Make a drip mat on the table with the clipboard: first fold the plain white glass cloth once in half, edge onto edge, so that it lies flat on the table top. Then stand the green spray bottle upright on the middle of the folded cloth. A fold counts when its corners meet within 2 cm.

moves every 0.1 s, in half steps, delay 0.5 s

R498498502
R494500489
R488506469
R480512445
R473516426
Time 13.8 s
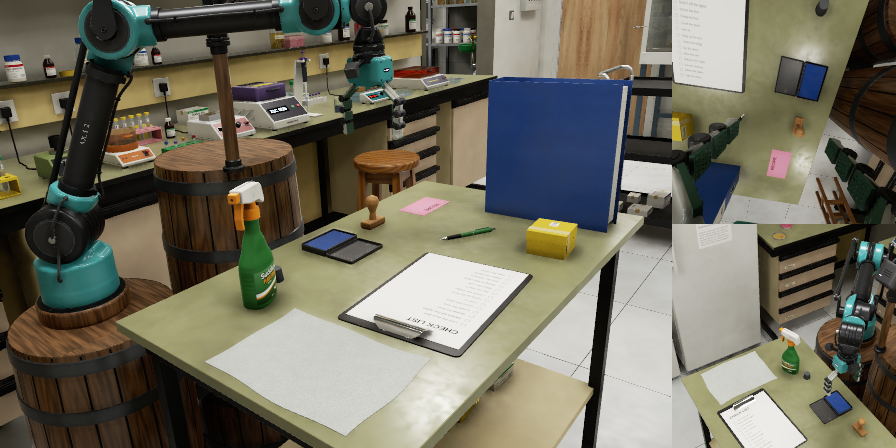C520 R516564547500600500424500565116

R470518411
R469520407
R467520406
R467520406498498500500
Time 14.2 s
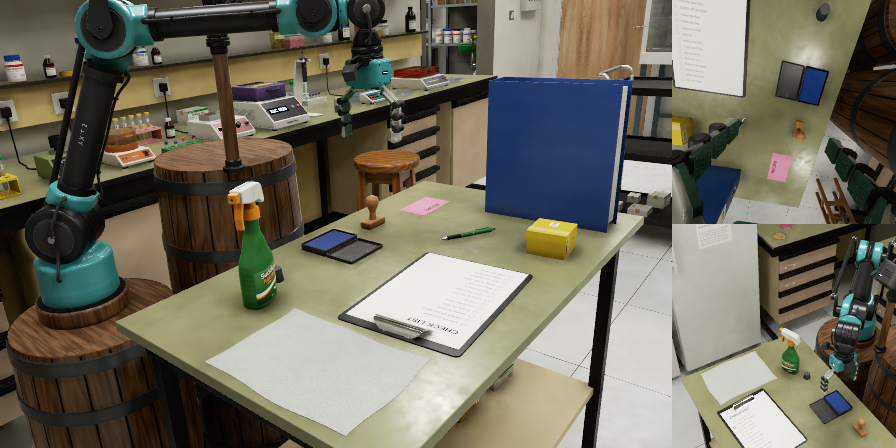C520 R514566541500600500424500565116

R467520406
R467520406
R467520406
R469520407
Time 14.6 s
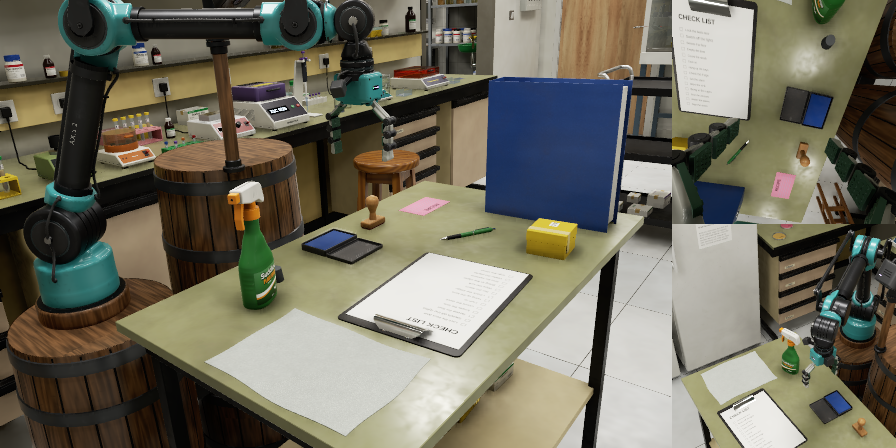C520 R508570521500600501424500565116

R469520405
R469520405
R467520406
R467520406
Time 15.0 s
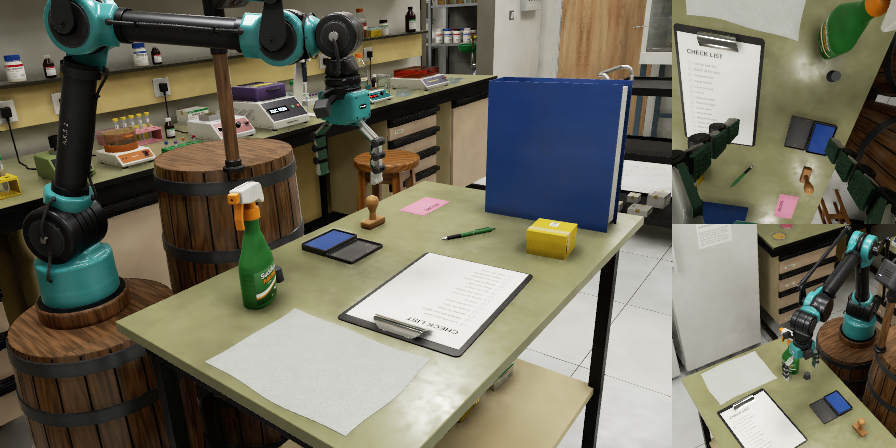C520 R501575500501600501423500564116

R469520407498498502500
R469520407
R469520407
R467520406
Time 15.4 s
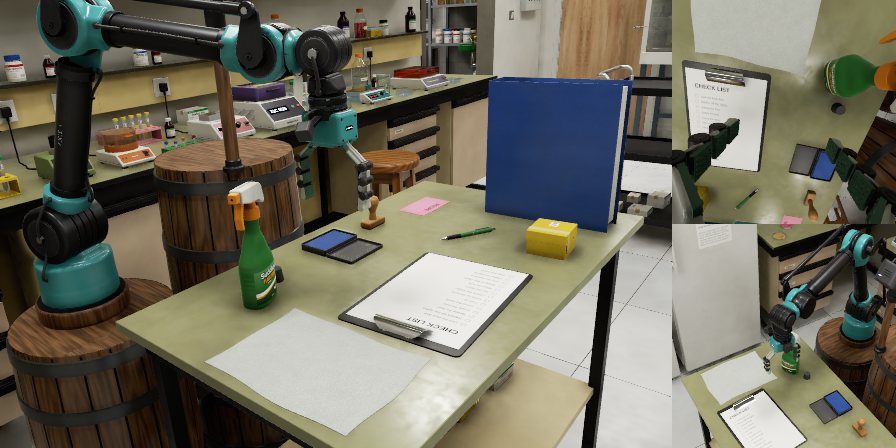C520 R494580479501600501423500564116

R469520407
R469520407
R469520407
R469520407
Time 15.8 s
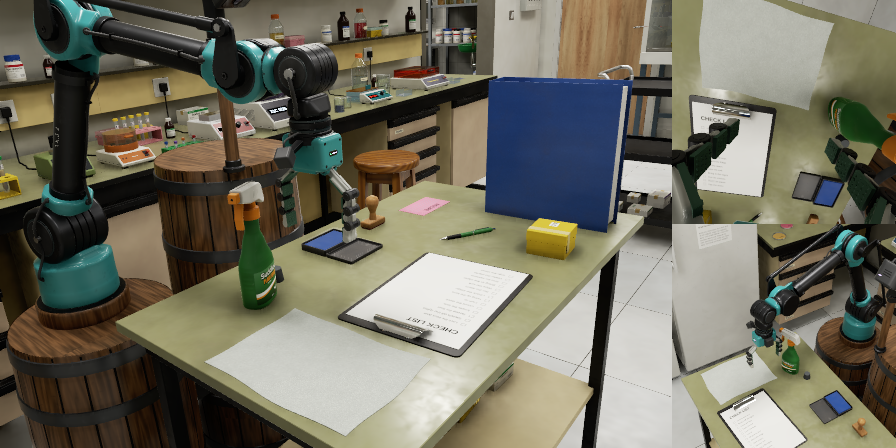C520 R487585459500600500423500564116

R472518413500498500500
R473516426
R479512441498500500500
R486506457
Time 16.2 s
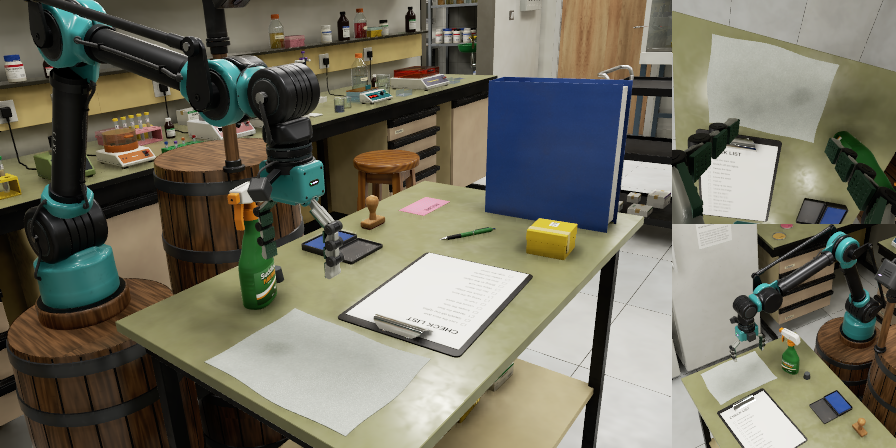C520 R481590438500600500423500564116

R492502476
R496500491
hold
hold
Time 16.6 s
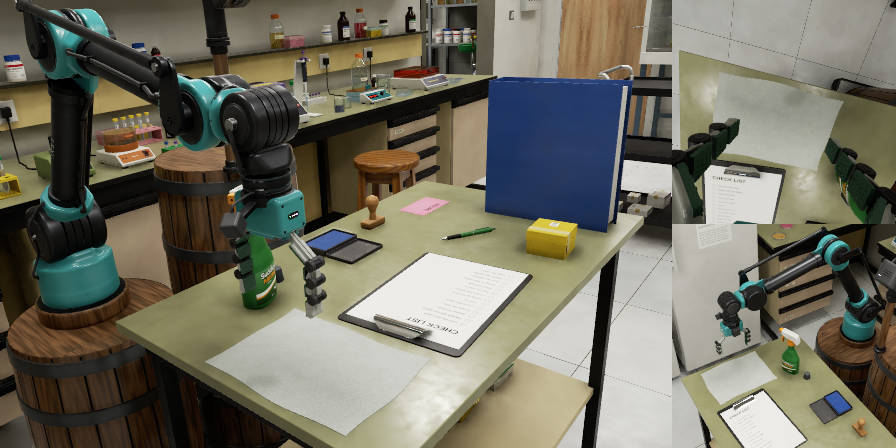C520 R475595420500600501422500563116

hold
hold
R499496504
R499494506
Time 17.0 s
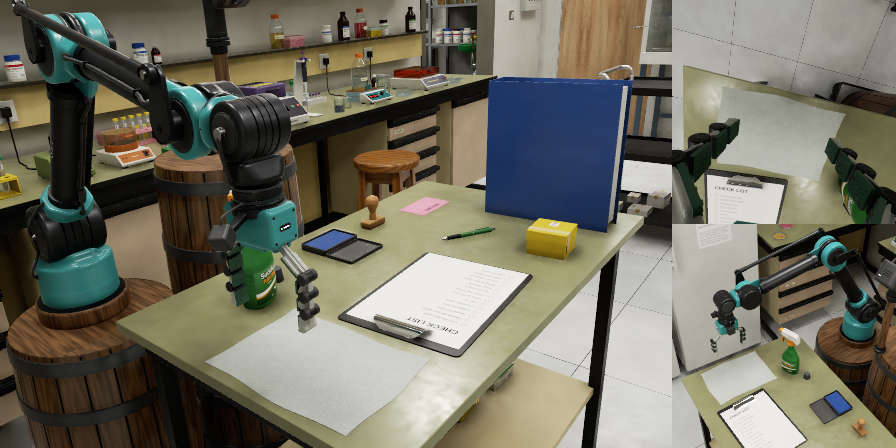C520 R474595417500600500423500563116

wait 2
R498500500500500500483
R495514495
R490532490500500500463
R488554488
R488568488500500500461
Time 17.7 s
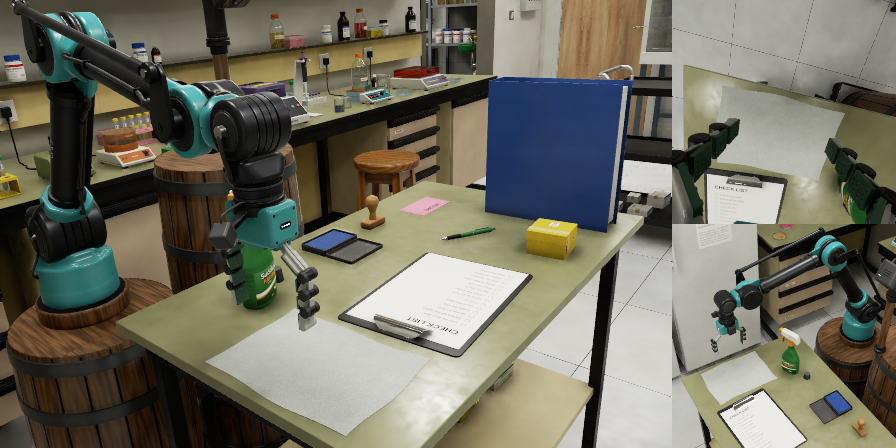C520 R474595418500600500423500563116

R491566492
R494556497
R498542500
R498528502
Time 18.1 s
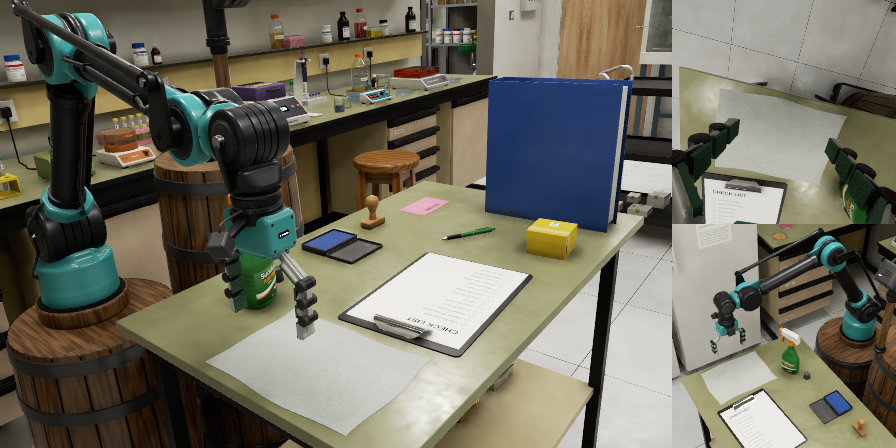C520 R473600416500600500422500563114

R500522502
R500520502
R500512502
hold
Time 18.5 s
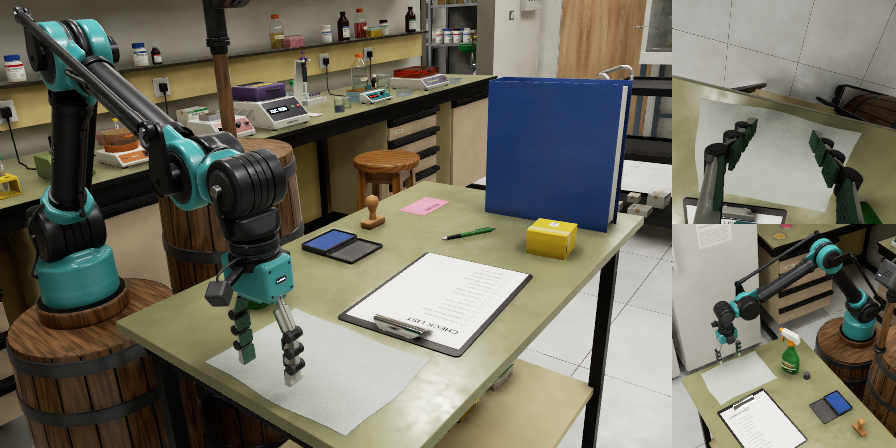C520 R472614414500600500422500563077

hold
R500502502500500500495
R500502502498500502490
hold
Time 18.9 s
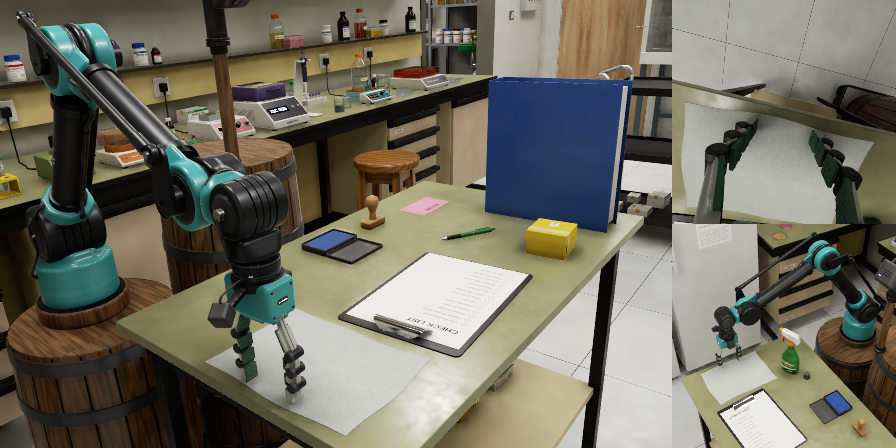C520 R472619414500600500423500563078

R500500502500500502490
hold
R500500502498500502490
R498500502498500502490
R498500502500500502490
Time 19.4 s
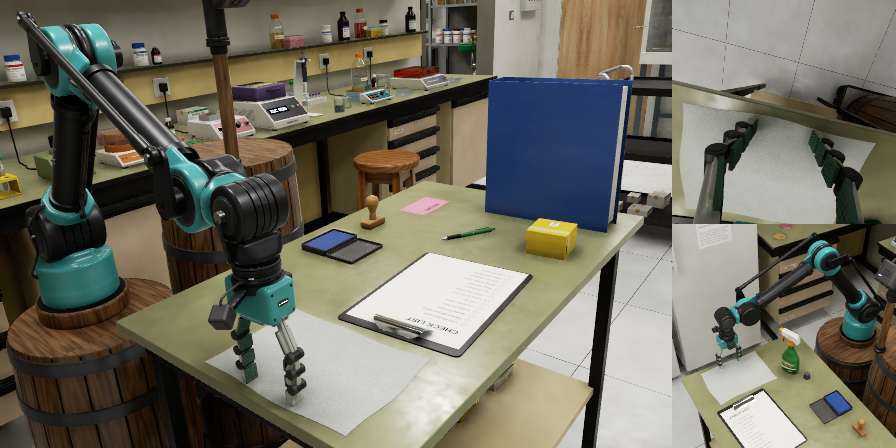C520 R472619415500600499422500563077

R500500502500500502490
hold
R497500504498500502490
R498500502498500502490
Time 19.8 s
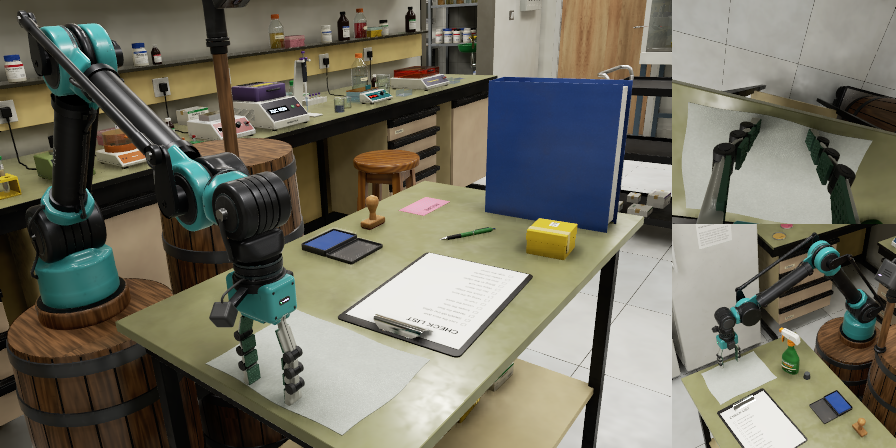C520 R472619415499600498423500563068

R500500502500500502490
R500500502500500502490
hold
R499500504500500502490
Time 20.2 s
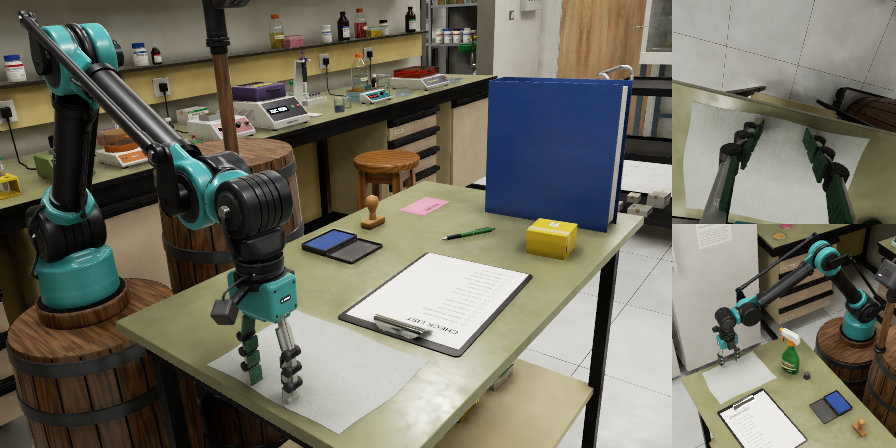C520 R472618415499600497423501563058

R500502502500500502490
R500502502498500502490
R500502502498500502490
R499504504500500502490
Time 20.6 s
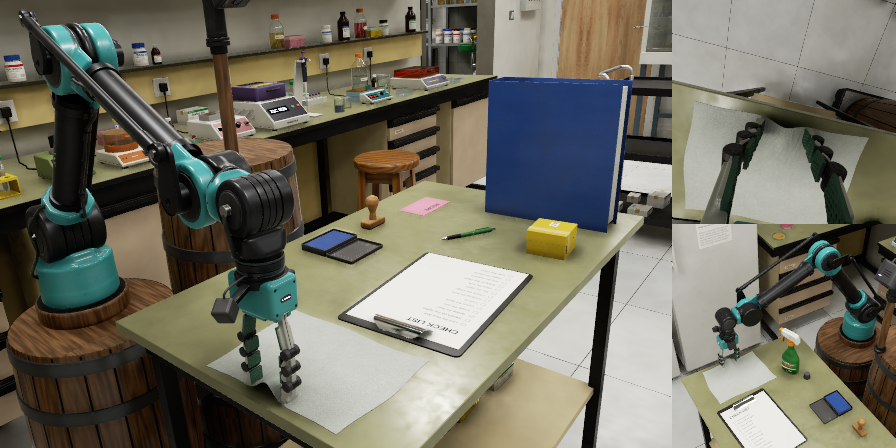C520 R472618415498600497423500563049

R500504502500500502490
R500504502500500502490
R500504502499500504491
R498504502499500504493
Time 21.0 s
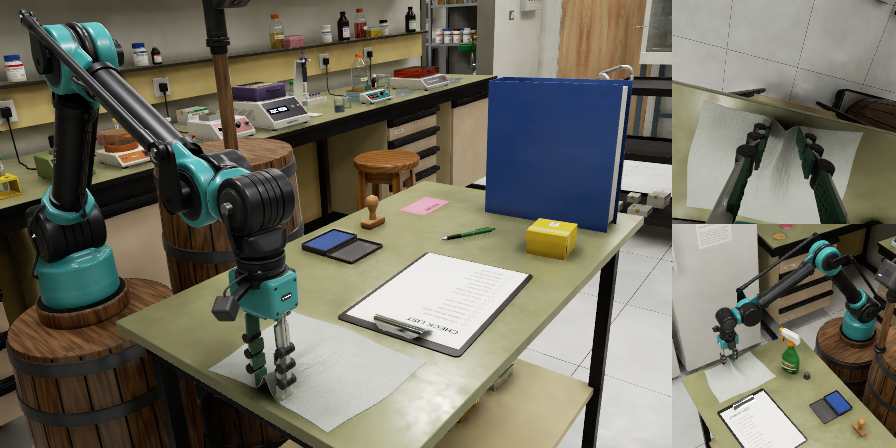C520 R472618415498600496423501564032

R500504502498500502495
R497504504
hold
hold
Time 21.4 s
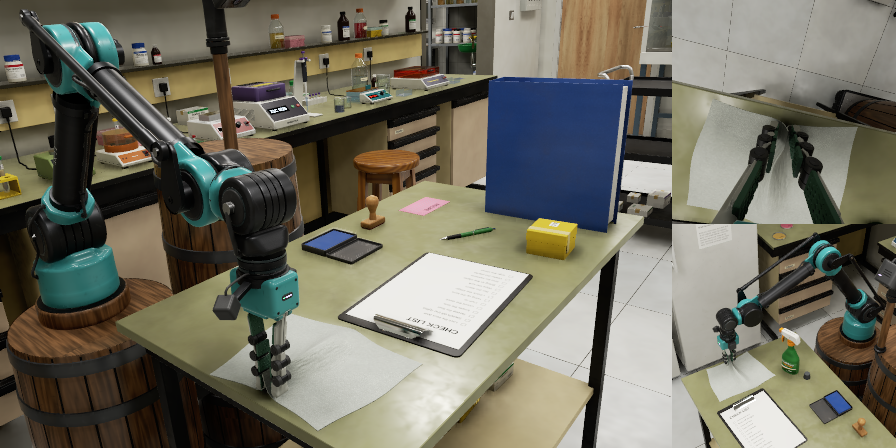C520 R472618415496600495423500564010

R500504502
hold
hold
R500498502498494502500
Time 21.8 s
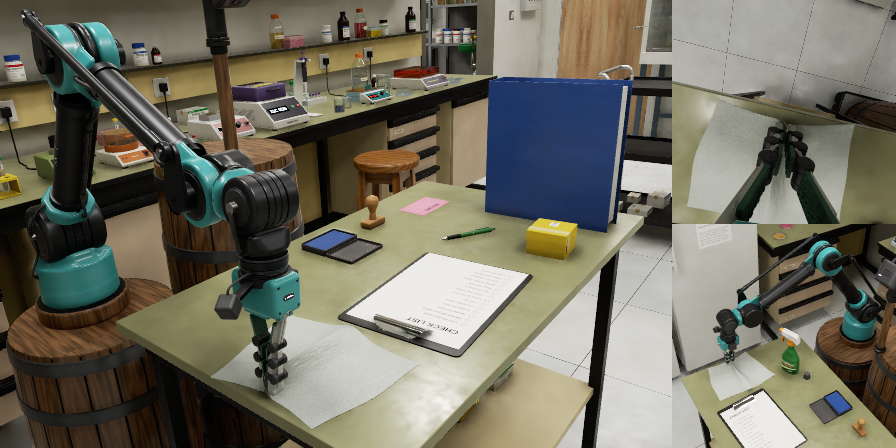C520 R472619415496600494423501564003

R498490502496490501500
R496478501491484502500
R496466501487480504500
R495458503483476503500
R493452505483474503500
R488446508481476504500
R488444508478478506500
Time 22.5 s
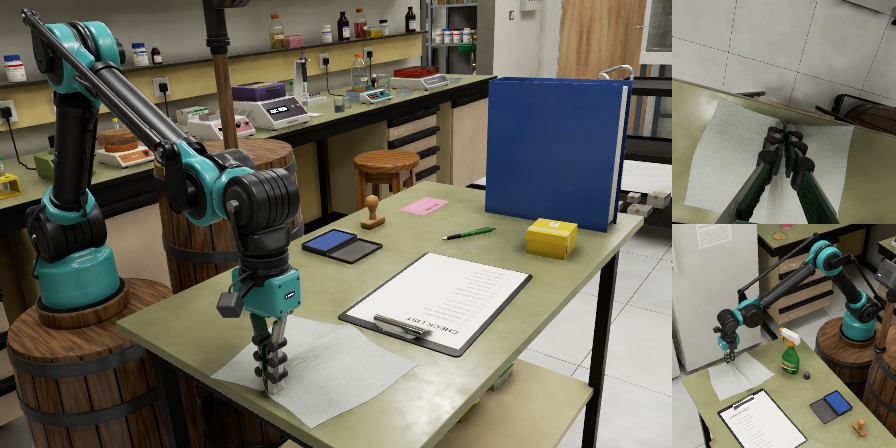C520 R472617415496599490419502558003

R486438510476480508500
R483432513476482510500
R481426515473488511500
R481422515471492513500
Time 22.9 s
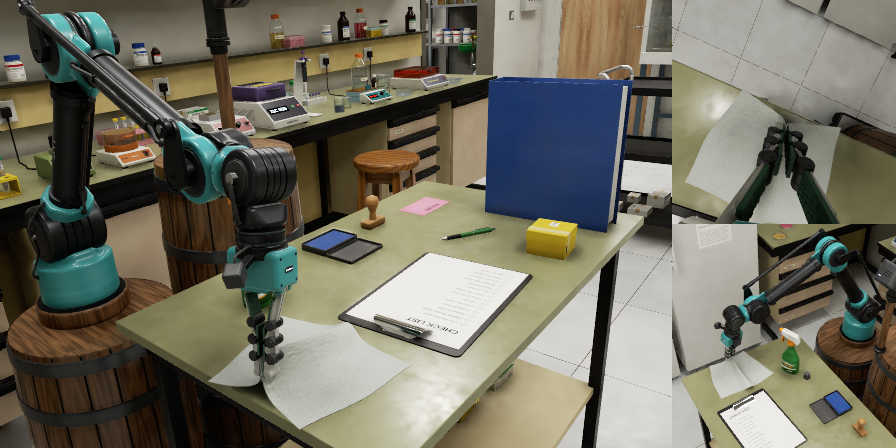C520 R470607415496597477410506542003

R478422518471494513500
R475424522473496513500
R473424523473498513500
R473424523473500513500
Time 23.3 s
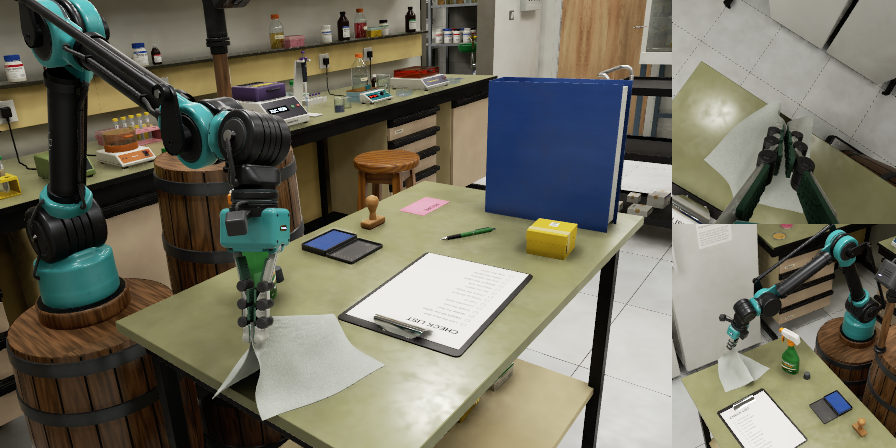C520 R467593417493591460405506529003

R473422523476500510500
R475424524480500506500
R478432520485500505500
R483442517487500504500
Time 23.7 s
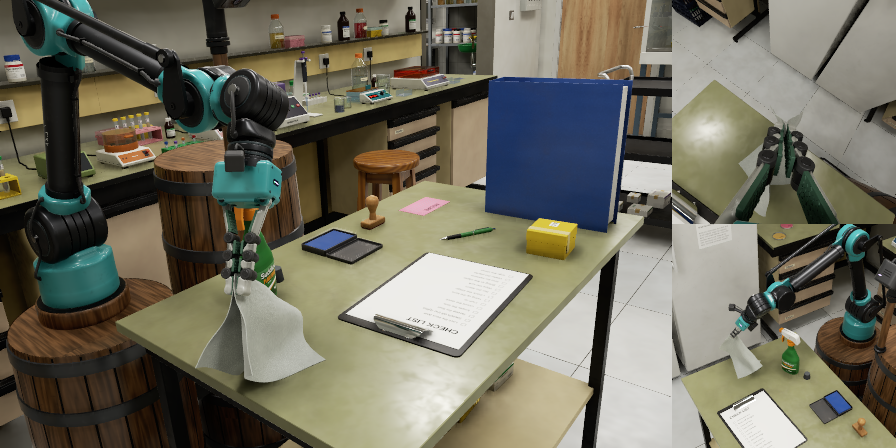C520 R463579421487582444403502525003

R487454514491500502500
R490468510494500501500
R493482505
hold
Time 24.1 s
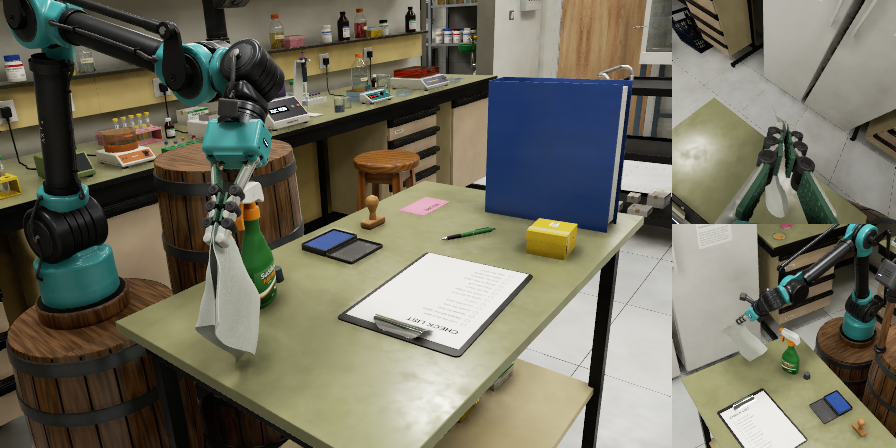C520 R457563426483571432403500525003

hold
hold
hold
hold
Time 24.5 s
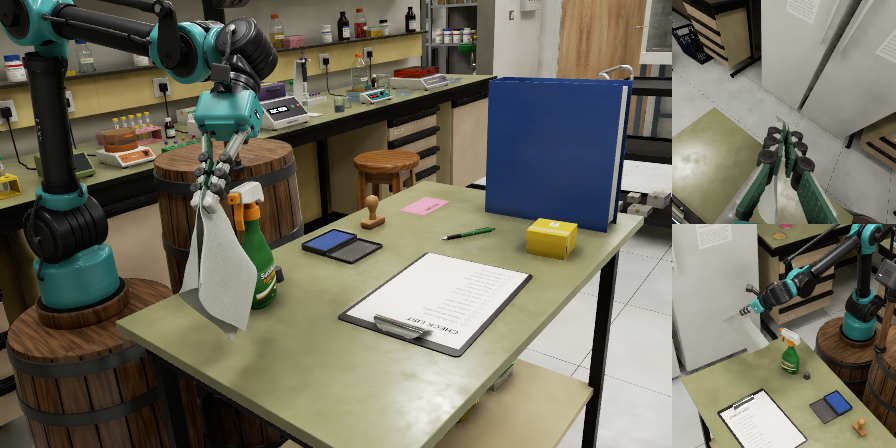C520 R455555428482567428403500525003

hold
hold
hold
hold
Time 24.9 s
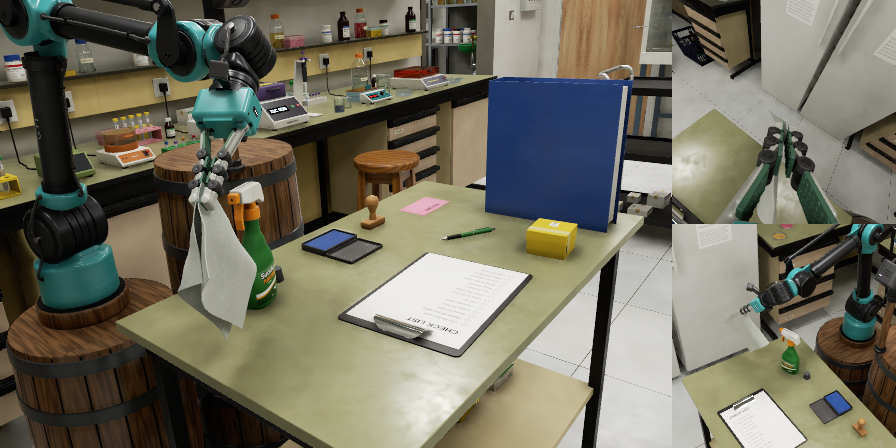C520 R455555428482567428403500525003

hold
hold
hold
hold
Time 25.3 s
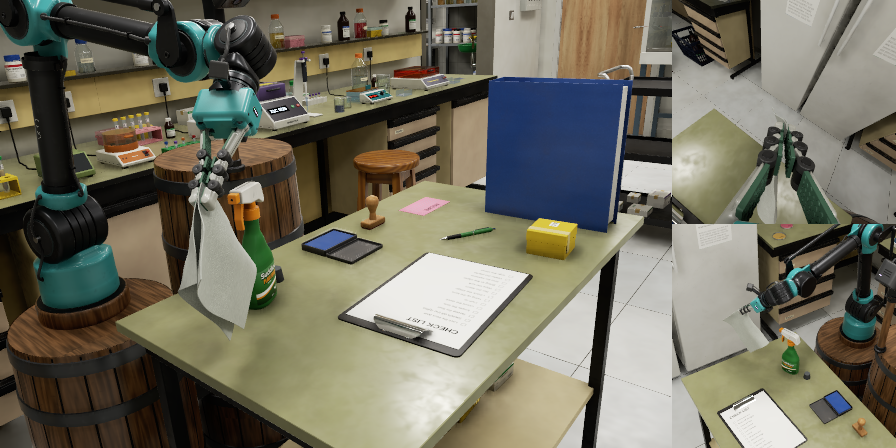C520 R455555428482567428403500525003

hold
hold
hold
hold
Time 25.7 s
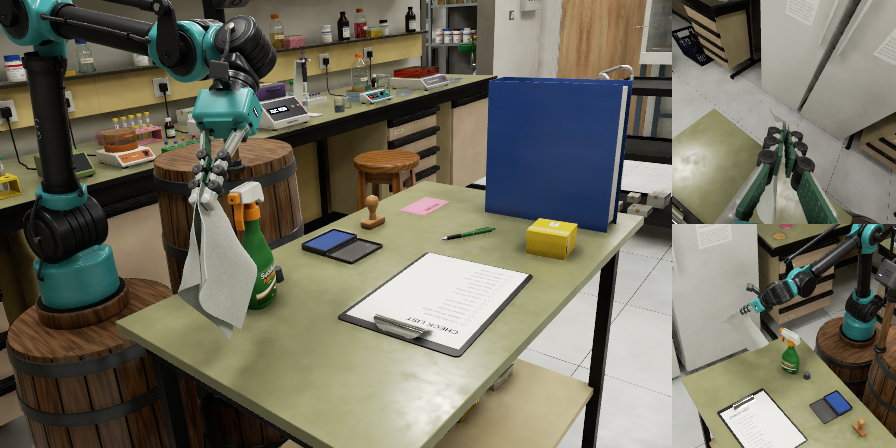C520 R455555428482567428403500525003

hold
hold
hold
hold
R508508500498496500500
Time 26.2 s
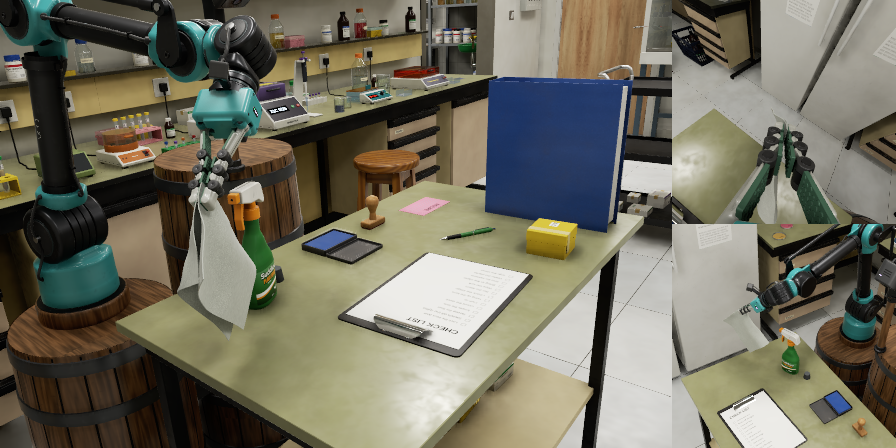C520 R455555428482567428403500525003

R519520496498492500500
R534534492498490502500
R547544489498488502500
R557552488
R561554489
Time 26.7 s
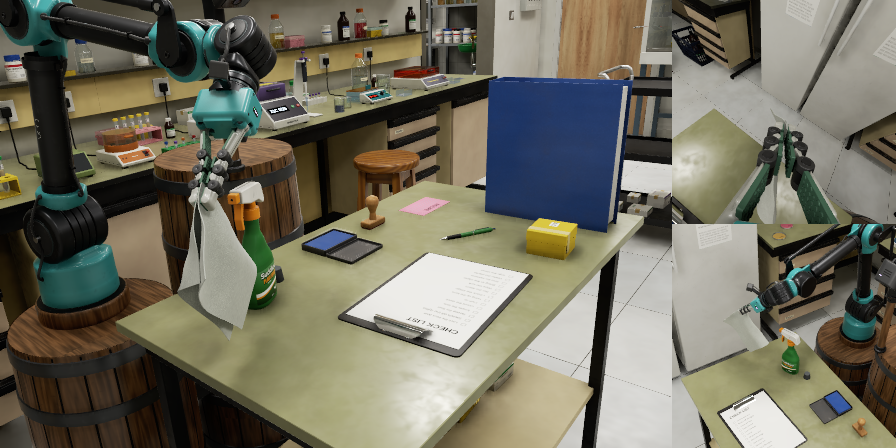C520 R456556427483566427403500523003

R565552490
R565550490
R565552490500498498500
R565552490503498496500
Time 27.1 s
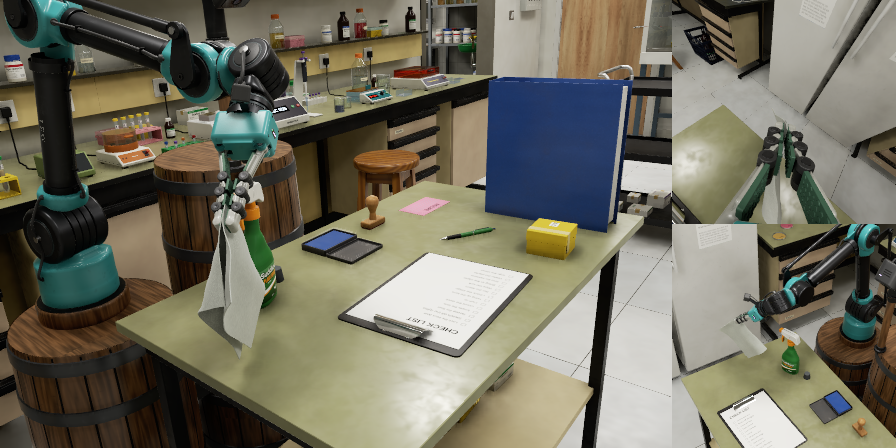C520 R467567424487565425401500517003

R567552492507498495500
R567552492509496494500
R567554492514496492500
R565554490516494491500
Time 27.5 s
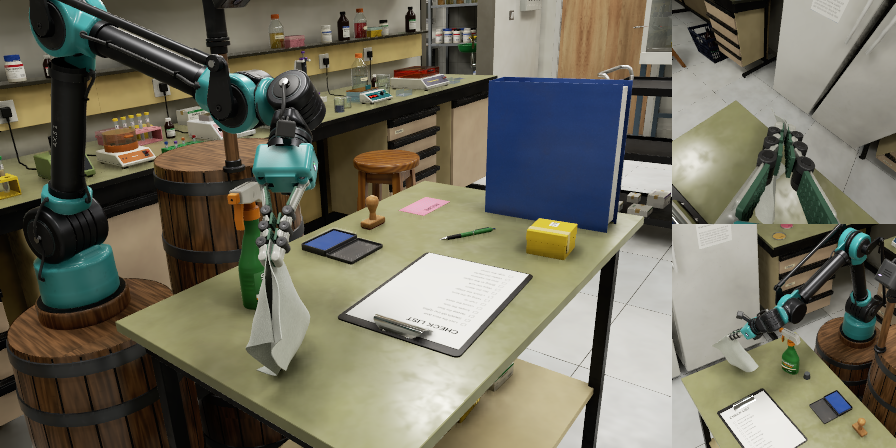C520 R481579422488565425401500516003

R563556490516490489500
R559558491518484489500
R553556490520480492500
R547550491522476494500
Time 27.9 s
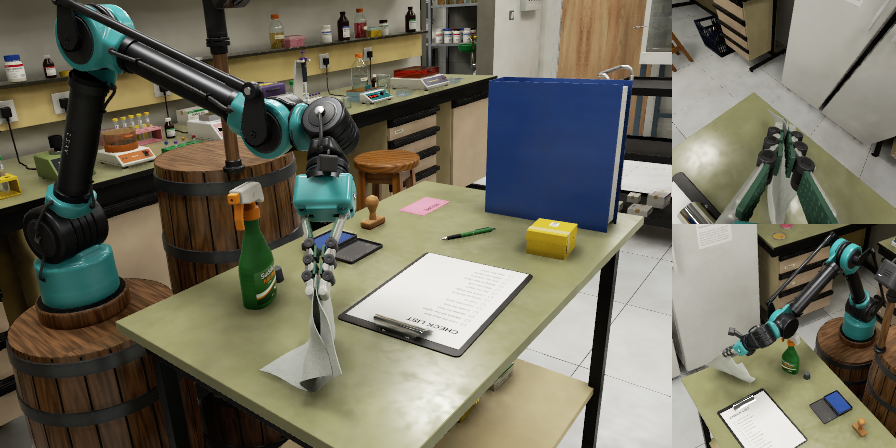C520 R494589420491570429401503515003

R542544494522474494500
R534538494522474494500
R525532495519476496500
R519524497515480495500
